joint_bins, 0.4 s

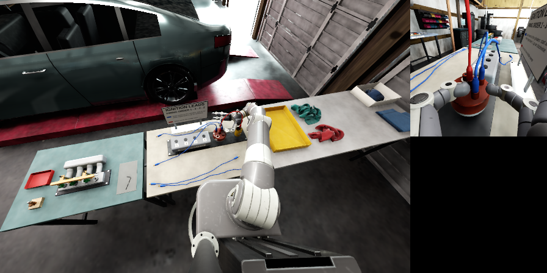R joints 20 96 6 33 -22 151 -115, 604 16 830, -48 85 -21, 87 49 -1, 28, tips 0 -28 158, 30 125 156, 0 23 161, -30 125 157. Torso joints 797. Base. Camera 9 154 1652, 54 -2 -84, -3 -100 0

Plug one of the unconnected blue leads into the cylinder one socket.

130 121 125 135 137 120 134 44 128 128 128 128 128 128 128 128 128 128 128 128 128 128 128 128
